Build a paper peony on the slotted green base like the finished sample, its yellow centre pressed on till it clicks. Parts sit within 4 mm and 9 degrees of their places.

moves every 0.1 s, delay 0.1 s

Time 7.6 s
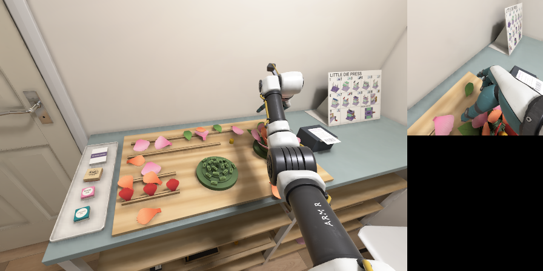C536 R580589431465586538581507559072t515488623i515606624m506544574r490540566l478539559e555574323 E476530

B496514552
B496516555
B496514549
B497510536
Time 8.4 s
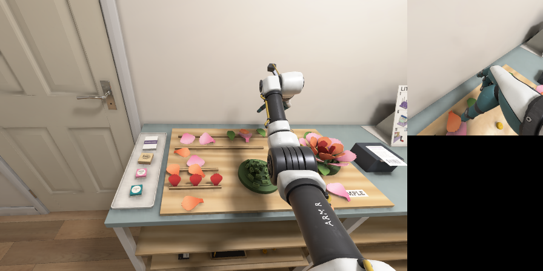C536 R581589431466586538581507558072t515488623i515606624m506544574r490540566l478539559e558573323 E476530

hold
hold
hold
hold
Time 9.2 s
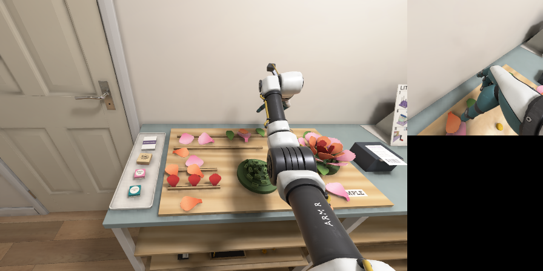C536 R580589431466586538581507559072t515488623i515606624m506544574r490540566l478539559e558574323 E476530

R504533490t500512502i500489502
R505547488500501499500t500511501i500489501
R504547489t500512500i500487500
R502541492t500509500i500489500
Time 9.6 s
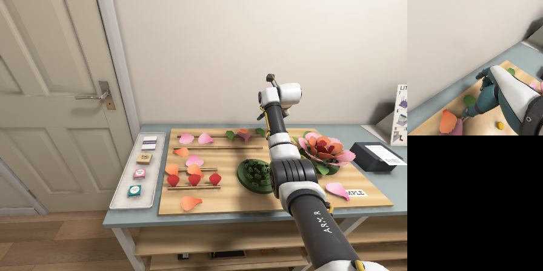C536 R582603428467586538581506558055t515499625i515594625m506544574r490540566l478539559e562587318 E476530

R501529496t500511500i500488500
R500514498t500512500i500488500
R499504498t500510500i500488500
Rt500510500i500493500
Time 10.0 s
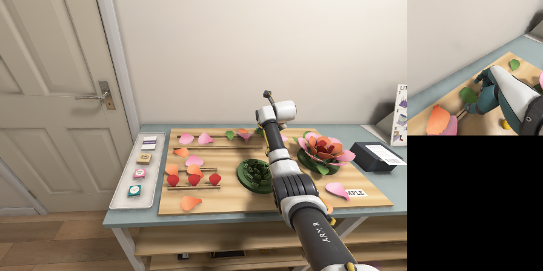C536 R583614427467586538581506558033t515513625i515578625m506544574r490540566l478539559e563591316 E476530

Rt500509500i500495500
Rt500500499i500496499
Rt500504499i500490499m500500498r500501498l501501498
Rt500501500i500499500m500500501r500501500l501500500
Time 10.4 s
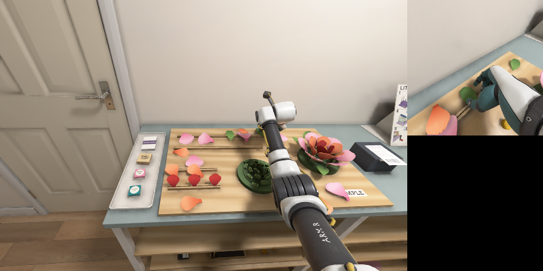C536 R583614427467586538581506558022t515520624i516571625m506543574r490540566l478539559e563591316 E476530

Rt500506500i500497500m500500499r500500499l501500500
Rt499500500i500501500m500500501r500500501l500500501
Rt500501500i500502500
R499499498499500500500i499503500r500500501
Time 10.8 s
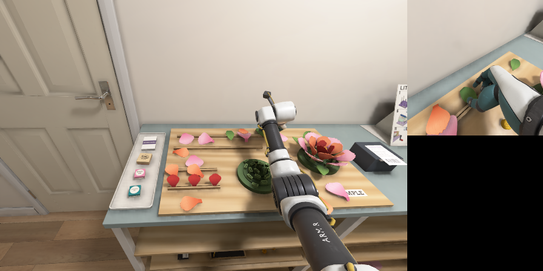C536 R582614427467586538581506558017t515523624i516568625m506543574r490540566l479539559e563591316 E476530

R500500499
R500502499499500501500
R500506498
R499508498
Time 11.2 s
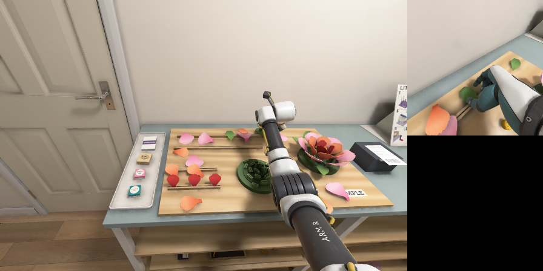C536 R583615427466587537581507558018t515524624i515570625m506543574r490540566l479539559e563591316 E476530

R499508498
R499505498
hold
hold
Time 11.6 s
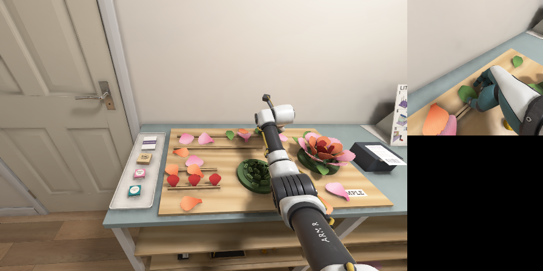C536 R583618427466586537581507558018t516524624i515570625m506543574r490540566l479539559e563591316 E476530

Rt498500500
Rt498505500i500496500
hold
Ri500496500
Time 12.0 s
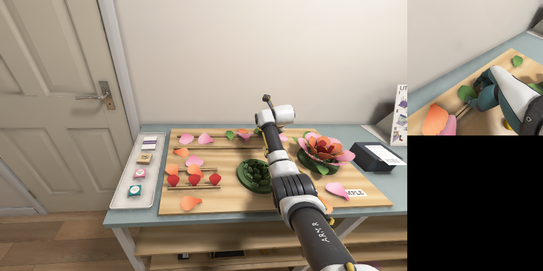C536 R583618427466586537581508558017t517524625i515569625m506543574r490540566l479539559e563591316 E476530

Rt498505500i500496500
Rt498506499i500496500
Rt498506499i500496500
Rt498507499i500496500
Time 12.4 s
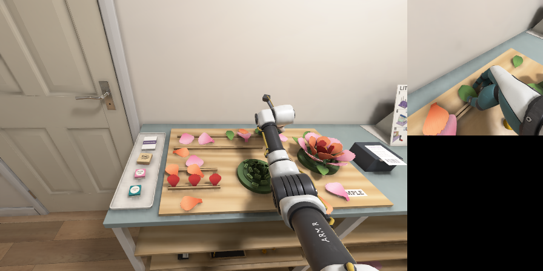C536 R583618427466586537581508558012t517526625i515564625m506543574r490540566l479539559e563591317 E476530

Ri500496500
Ri500495500
Rt498507500i500501500
hold
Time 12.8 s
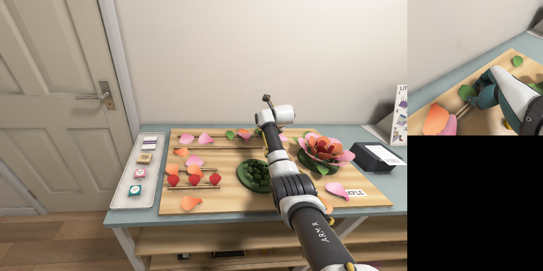C536 R583618427466586537581508558010t517527625i515561626m506543574r490540566l479539559e563591317 E476530

Rt498509499i500501500
R500502499500500499500t498511499
Rt498511499
Rt498512498
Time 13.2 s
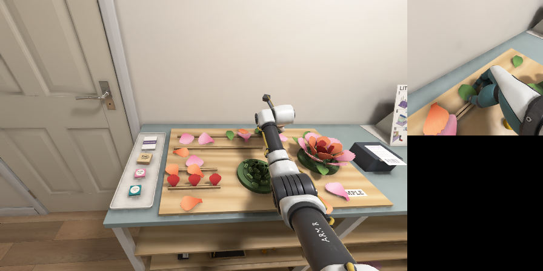C536 R583618427466586537581507558006t517532626i515563626m506543574r490540566l479539559e563591317 E476530

Rt499505498i500496499
Rt501509497i502488497m500500499r500500498l500500499
Rt500503500i501494500m500501500r499500500l500500501
Rt500498500i500501500
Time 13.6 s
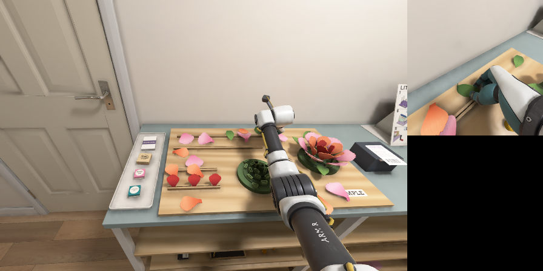C536 R582619427466587537581507558000t515542624i516557625m506543574r490540565l479539559e563592316 E476530

Rt500505498i500496498m500500499r500500499l500500499
Rt501511495i502489495m500500497r500500497l501500497
Rt501514494i502486494
Ri502487495m500500497r500500497l501501497
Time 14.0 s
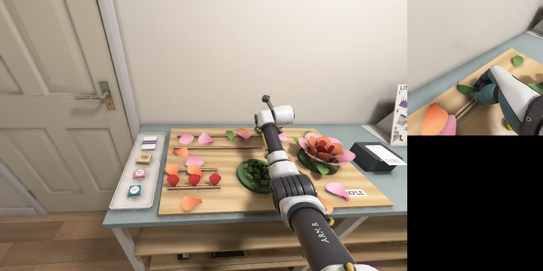C536 R583619427466587537581507558000t515543623i516556624m506544572r490540564l479539558e563592316 E476530

Rm500500497r500500497
Rm500500497l500500498
R500497498m500500497r500500497l500500498
R500496498t502512495m500500497l500500498
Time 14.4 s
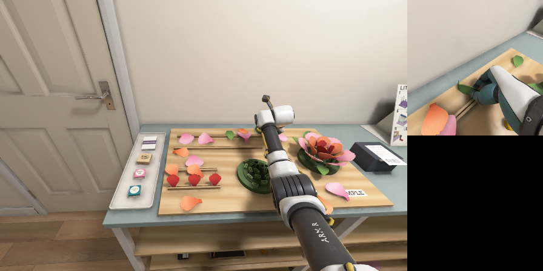C536 R583619427466587537581507558000t515544623i516555624m506544568r490540561l479540555e563592316 E476530

R499494498
R499493498m500500497r500501498l500501498
R499493498
R500494498m500500497r500501498
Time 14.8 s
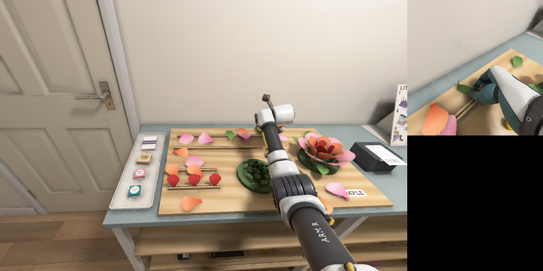C536 R582617427466587537581507558000t515544623i516555624m506545565r490541558l478541552e563591316 E476530

R500494498
R500494498r500501499l500501499
R499495498
R499493498
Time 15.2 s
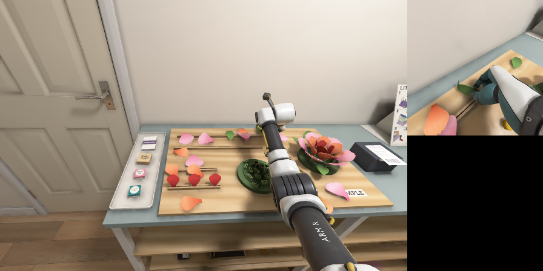C536 R583616427466587537581507558000t515544623i516555624m506545563r490542557l478542551e563591316 E476530

R499488498r499501499
R499479496
R498471493
R496466487
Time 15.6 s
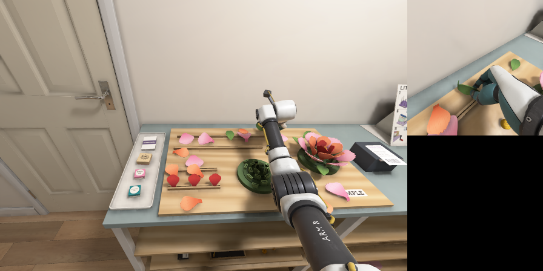C536 R582611426466587537581507558000t515544623i516555624m506545563r489543556l478542551e563590317 E476530

R494463481
R493465479
R493469480
R495477485
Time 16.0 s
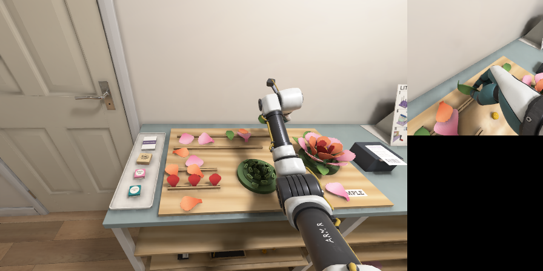C536 R580597420466587537581507558000t515544623i516555624m506545563r489543556l478542551e567591315 E476530

R497488492
hold
hold
hold
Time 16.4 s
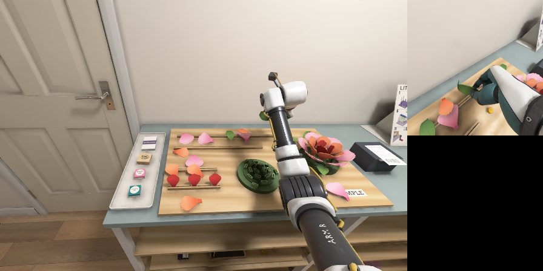C536 R579593417466587537581507558000t515544623i516555624m506545563r489543556l478542551e568591315 E476530

hold
hold
R499498499
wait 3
R490500498498503508500t502511496i502489496
R479503498495506517500t501509497i501491497
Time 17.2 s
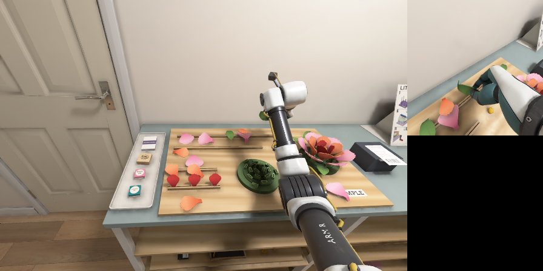C536 R579593417466586537581508557000t515544623i516555624m506545563r489543556l478542551e567591315 E476530

R470505498493508524500t501508497i501492497
R466505497492510526500t501507497i501493497
R464506496490511527500t501506498i501494498
R464505497490510527500
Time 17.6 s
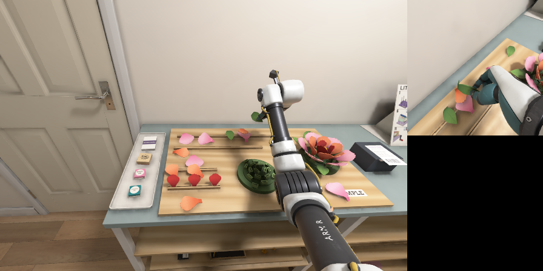C536 R566596417443575534580540545000t515543623i516555624m506545563r489543556l478542551e563588317 E476530

R467504497490509525500t501506498i501495498
R472503497491508520500i501494498
R482501497494505512500
hold
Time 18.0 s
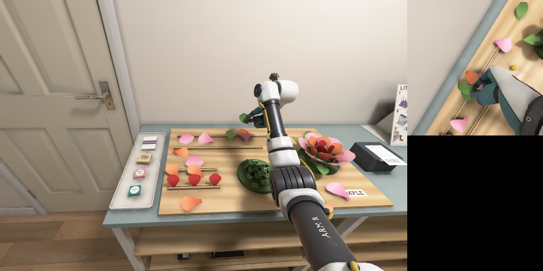C536 R553598416426558534567569528000t516543623i516556624m506545563r489543556l478542551e560587319 E476530

R499497498500500501500t501505498
Ri501495498
hold
B499502498
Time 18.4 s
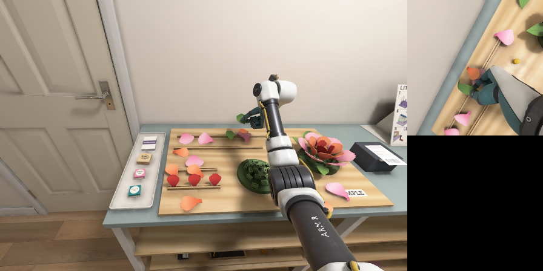C536 R552597416425556534565571527000t516543623i516556624m506545563r489543556l478542551e561586319 E476530

B497509492
B494519483
B490529474
B487538466
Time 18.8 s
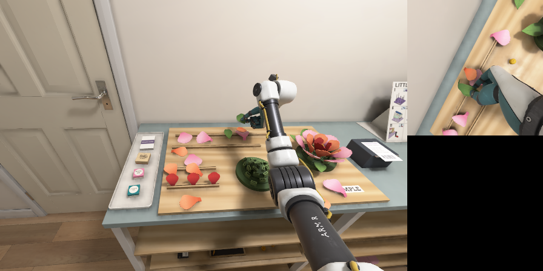C536 R551598416425556534565571527000t516543623i517556624m506545563r489543556l478542551e559587315 E476530

B485546459
B484552453
B482557449
B482559446
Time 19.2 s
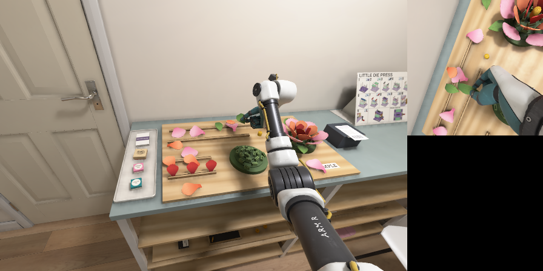C536 R551597416425557534565571527000t516543623i517556624m506545563r489543556l478542551e560587315 E476530

B482560445
B482560446
B482558448
B483554451
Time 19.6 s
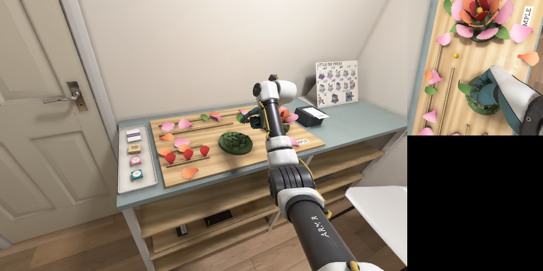C536 R552597417425557534565571527000t516543623i517556624m506545563r489543556l478542551e560586316 E476530

B484549455
B486542462
B489534469
B492524478
